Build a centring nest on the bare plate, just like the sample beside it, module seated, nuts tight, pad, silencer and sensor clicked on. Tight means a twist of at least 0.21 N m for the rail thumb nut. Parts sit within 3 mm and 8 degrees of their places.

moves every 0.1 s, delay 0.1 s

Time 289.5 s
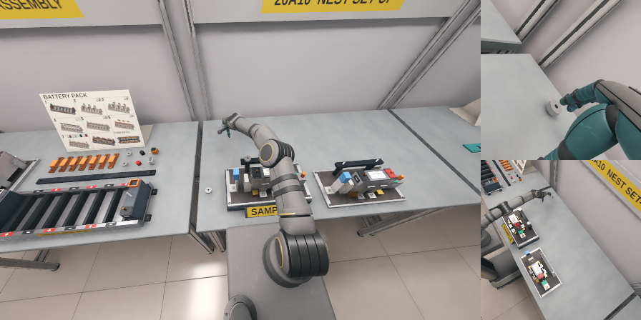C553 R479660428494598519466480592081t513489603i518588605m503589605e528599328 E494553

R501500501
hold
hold
hold
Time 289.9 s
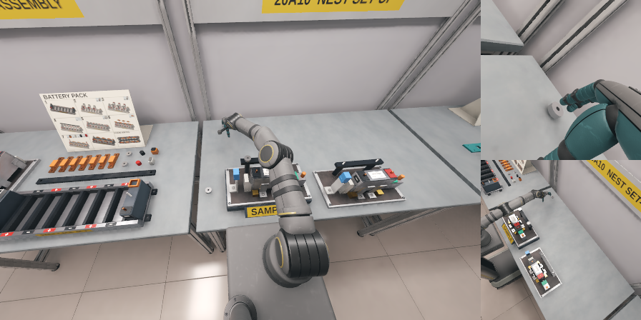C553 R479660428493598519465479591081t513489603i518588605m503589605e528599328 E494553

Rt504503501i500503499m500501500
Rt527519502i501512494m500507499
Rt547544492i502520489m500518495
Rt546567475i503525483m500527490
Rt517576461i504523482m501527487
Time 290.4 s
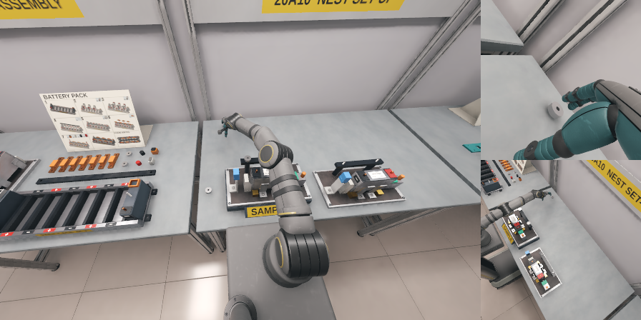C553 R479660428493598519465479591074t549514602i519600599m503601603e528599328 E494553

Rt489561465i503514487m501519488
hold
Rt487514492i500504496m500507493
Rt493505497i500504496
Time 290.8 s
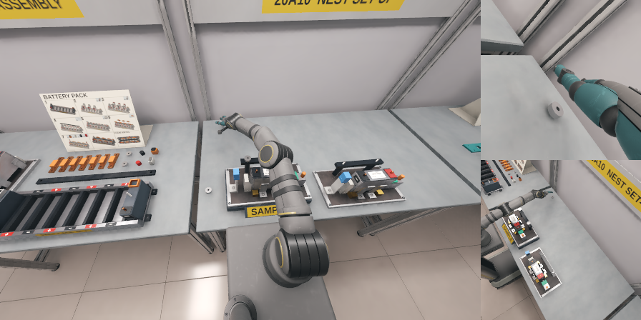C553 R479660428493598519465479591023t551584564i522616587m504625590e528599328 E494553

Ri500502498
R502499500500501501500i500500499
R503502500i500500499
R503507500i500500499
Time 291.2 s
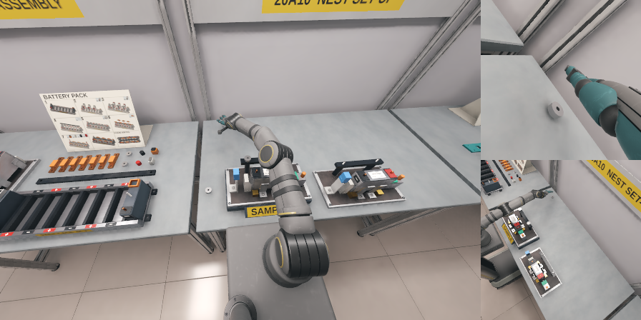C553 R479660428493598519465479592023t547587562i522617585m504629586e528599328 E494553

R502514500i500504495
R501521500
R501525500
R501527500i501503496
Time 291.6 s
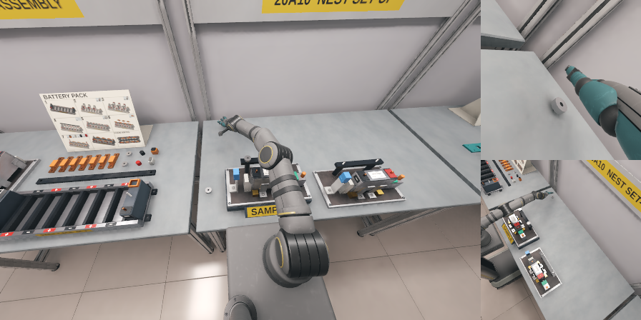C553 R480665428493598519466479592024t547587562i522618585m504629586e528602329 E494553

R500526500
R500522500i500499500
R500516500i500502497
hold
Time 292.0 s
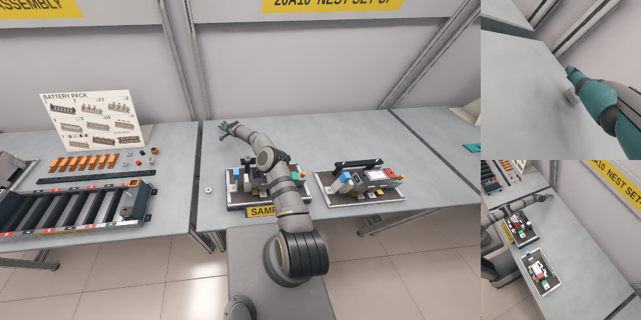C553 R480673428493598519466479592023t547587562i522617586m504629586e526608329 E494553

hold
R501500500
hold
hold
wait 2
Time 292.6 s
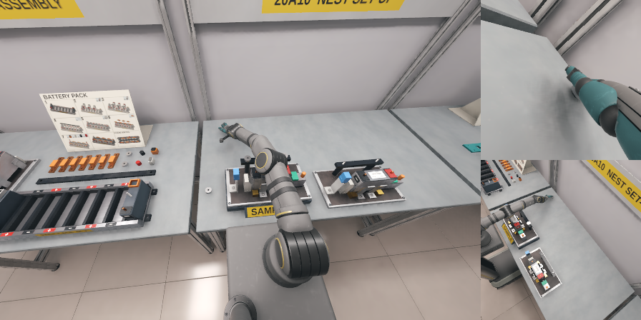C553 R480675428493598519466479592023t547587562i522617585m504629586e526609329 E494553

Ri500499500
R501499500i500502497
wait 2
Ri499496504m500493507
Ri499496504
Rm500493506
R501500499i500499501m499491507
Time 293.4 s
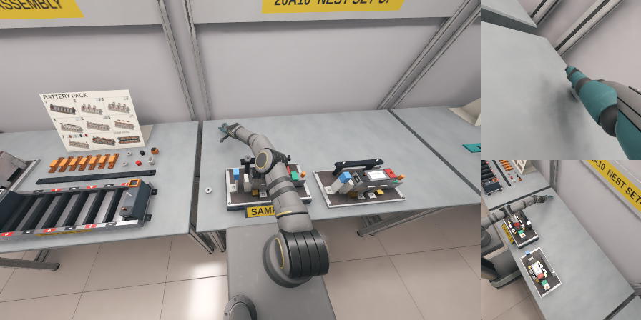C553 R480674428492598520466479592019t547587562i521613590m504625590e526608329 E494553

Rm499490508
Rm498490508
Rm498490508
Rm498490507
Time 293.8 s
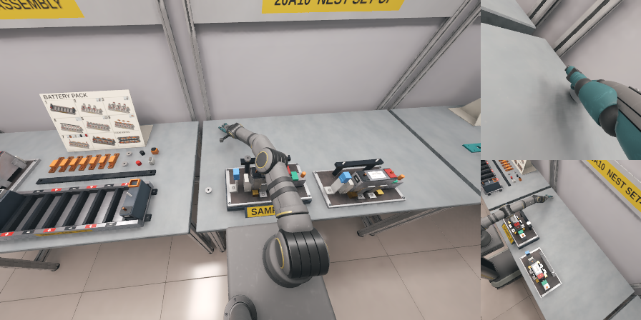C553 R480674429492598520466478591017t547587562i521613590m503621593e526608329 E494553

Rm498490507
Ri500499500m499490507
Rm499490507
Rm500490507
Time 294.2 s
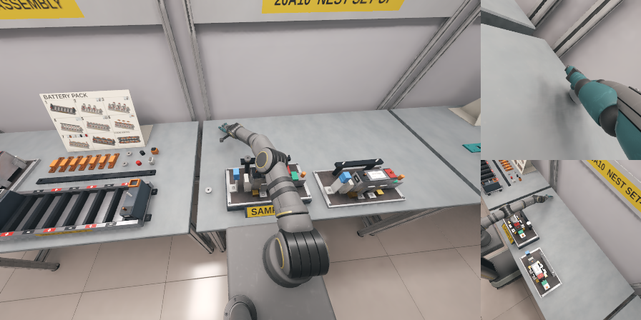C553 R480674429492597521466478591016t547587562i521611592m503620594e526608329 E494553

Ri500503498
Rm501489507
R501503496
R503503493498500499500i500499500
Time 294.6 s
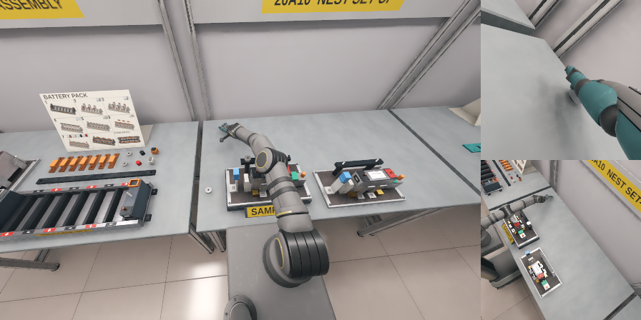C553 R480674429492597521466478591016t547587562i521613590m504619594e526608329 E494553

R505502487497500499500i500499501m501490507
R507501482496500499500m501492506
R508501477495500499500e510471497
R510501474495500498500
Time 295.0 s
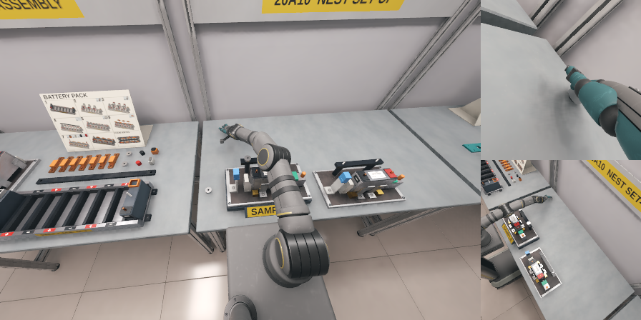C553 R481673424493598519466479592016t547587562i521612590m504619594e528600328 E494553

R511501472495500498500
R511500471495500498500
R511500471494500498500m500493505
R511500471494500498500
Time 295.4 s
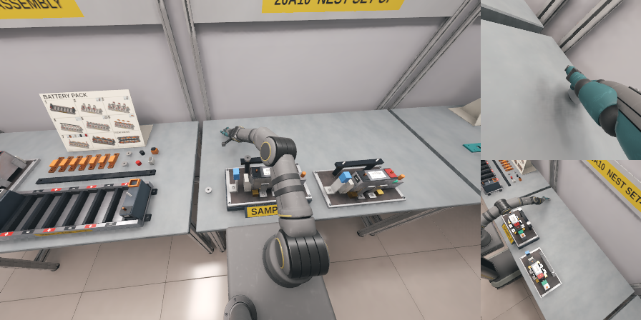C553 R485672416494599516465483592016t547587562i521612591m504619595e528589326 E494553

R511501471494500498500
R511501471494500498500
R511501471
R510501472495500498500m500495504
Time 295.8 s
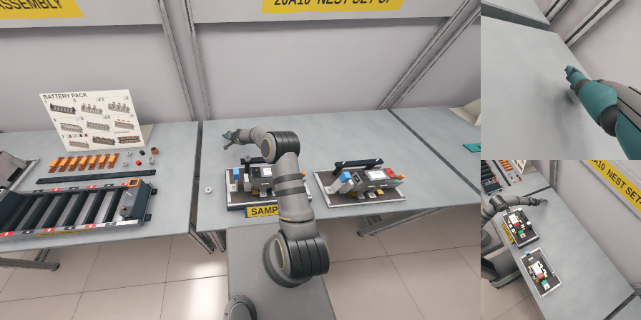C553 R488671407496599511465488593016t547587562i521612591m504619594e527580322 E494553

R509501475495500498500
R507501479
R506502485
Rm500494504
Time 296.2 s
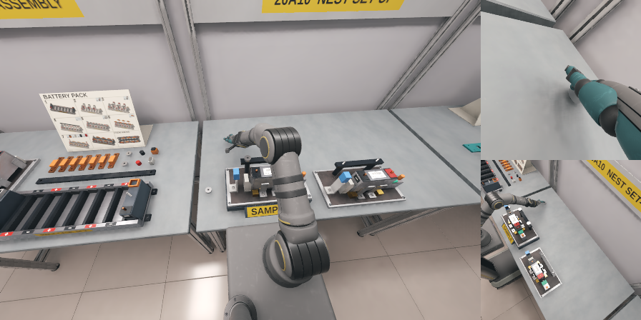C553 R490671401497600509465491593016t547587562i521612591m504620594e525575318 E494553

hold
Rm500495503
R501503497
Rm500495504
R501502498
R500497499498500500500
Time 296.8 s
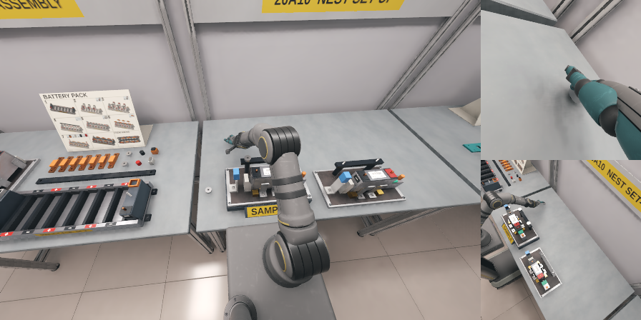C553 R491671400497600508465491593017t547587562i521612591m504620593e525574318 E494553

R500491500
R500486500
R500481500
R501476499m500498501
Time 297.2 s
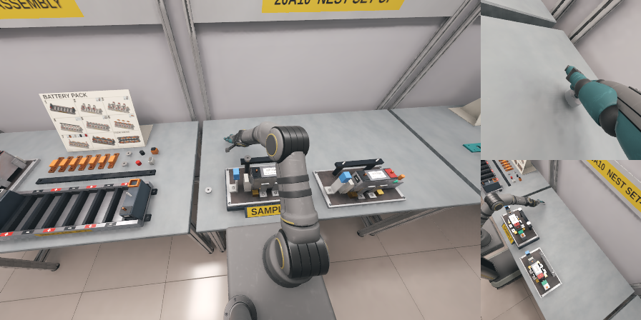C553 R491667400497600507465493593014t547587562i521612591m504615597e531574318 E494553

R501471498500500500500
R501472498
R501476498
R501485499
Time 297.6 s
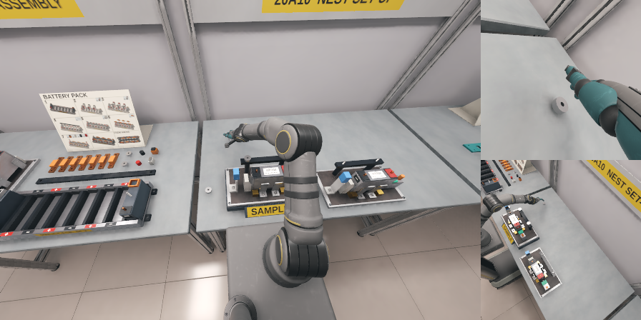C553 R491658399497600507465493593013t547587562i521612591m504614598e536570316 E494553

hold
R500497500
hold
hold
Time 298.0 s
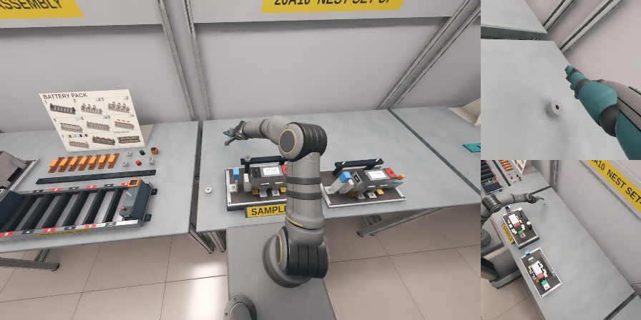C553 R491657399497600507465493593013t547587562i521612591m504614598e537569316 E494553

hold
Rt502499501i500499501
Rt515484510i499494505m500497502
Rt518460525i498486509m499489505
Rt500436537i497481512m499481507
Rt465423534i498483509m499480505
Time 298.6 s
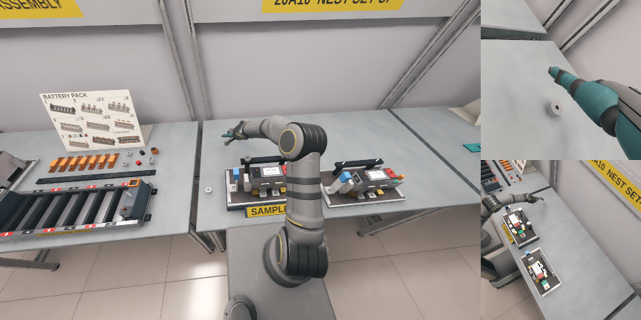C553 R491657399497600507465493593034t564555584i519599599m504604603e537569316 E494553

Rt451437520m500486503
Rt463462505
Rt483481497
Rt491492498m500499500
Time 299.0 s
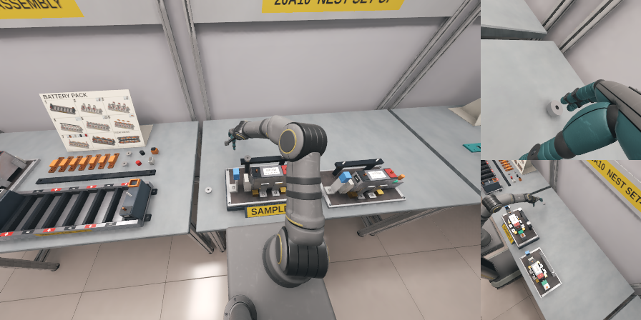C553 R491657399497600507465493593081t519494605i518589604m504590606e537569316 E494553

R500500504500502500500t494505500i500495501m500494500
R498500510499504500500t495513501i500489501m500489500
R496501519498507499500t498515501i500488501m500489500
R493503528497511499500t499511500i500488500m500489500e492526518
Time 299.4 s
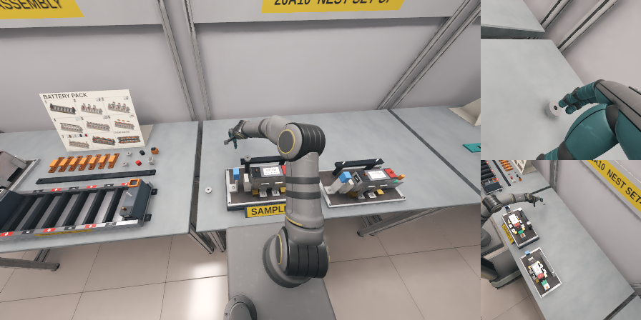C553 R490657402498600506468494595065t513502605i518579606m504581606e536571317 E494553

R491506535497513499500t500510500i500489500m500489500
R490509538497515499500t500505500i500491500m500489500
R492512535497514499500t500504500i500496500m500495500
R493512529497512499500t500500499i499500500m500500499
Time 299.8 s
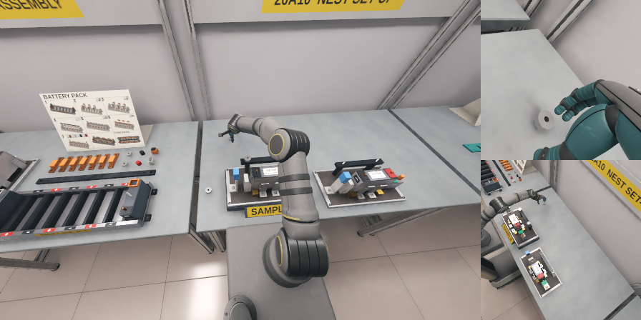C553 R487660413500600502483498599045t513510605i518568606m504569606e531584324 E494553

R496510521498508500500t500506499i500497499m500499499
Rt500501500i500498500m500497500
Rt500505500i500496500m500497500
R500500501t500499500i500501500
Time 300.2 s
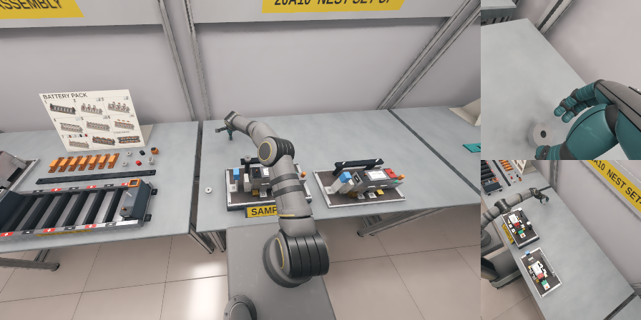C553 R486662419500600499490501600041t513513604i518566605m504567605e527592326 E494553

Ri500501500
hold
R500500500
R500505500
R500511500
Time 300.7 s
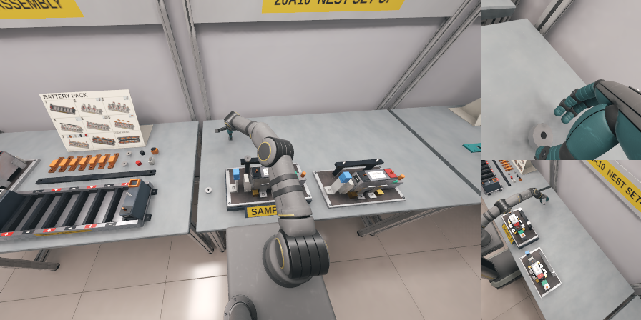C553 R486663419500600500490500600042t513513604i518567605m504567605e526593327 E494553

R500516500501500499500
R500517500
R501512500
R501506500
